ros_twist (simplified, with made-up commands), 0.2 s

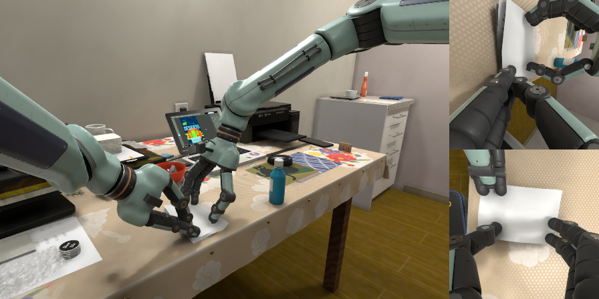R 669 -123 28, 12 39 -91, 98 -21 5, 78, tips 0 -50 177, 15 51 178, -15 50 178. L 626 -39 53, -10 -76 -64, -9 -64 77, 0, tips 0 -22 175, 15 -24 191, -15 -24 191. Camera 238 325 362, 60 -75 -29, -78 -63 1

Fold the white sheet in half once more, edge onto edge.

right_twist: {linear: {x: -0.024, y: -0.008, z: 0.046}, angular: {x: 0.00, y: 0.00, z: 0.00}}
right_gripper: {position: 0.078}
right_thumb: {thumb_x: 0.000, thumb_y: -0.005, thumb_z: 0.002}
right_index: {index_x: 0.000, index_y: 0.000, index_z: 0.000}
right_middle: {middle_x: 0.000, middle_y: 0.000, middle_z: 0.000}
left_twist: {linear: {x: -0.001, y: -0.001, z: -0.035}, angular: {x: 0.00, y: 0.00, z: 0.00}}
left_gripper: {position: 0.000}
left_thumb: {thumb_x: 0.000, thumb_y: -0.004, thumb_z: 0.000}
left_index: {index_x: 0.000, index_y: 0.000, index_z: 0.000}
left_middle: {middle_x: 0.000, middle_y: 0.000, middle_z: 0.000}
